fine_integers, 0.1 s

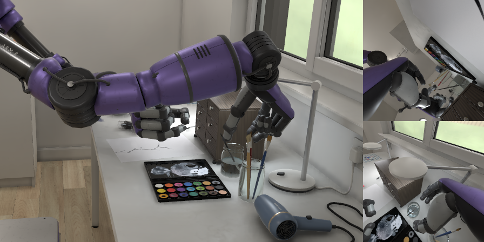R 898 -523 157, -26 33 -91, 91 40 -12, 90, tips 26 24 218, 41 140 220, 11 140 219, -17 71 115, -37 68 104. L 747 -422 162, 84 -54 8, 52 83 21, 3, tips 29 -61 196, 33 -104 198, 9 -76 130, -17 -70 116, -37 -68 104. Camera 358 -1787 623, 25 92 -31, 97 -25 5
89782,-52278,15722,-15159,-22645,-1779,8961,2605,2398,21760,4149,14002,21974,1087,13957,21896,-1718,7057,11544,-3725,6842,10416,74740,-42194,16159,5740,13812,-2951,296,2914,-6088,19551,3280,-10392,19791,931,-7615,13002,-1710,-6986,11607,-3696,-6840,10401

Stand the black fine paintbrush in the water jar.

88296,-55034,20096,-15567,-22547,-2172,8961,2619,2433,21760,4146,14020,21976,1084,13959,21892,-1734,7101,11511,-3693,6860,10398,74717,-42182,16194,5744,13808,-2951,283,2874,-6083,19549,3266,-10390,19793,1031,-7615,13002,-1719,-6993,11597,-3653,-6833,10412
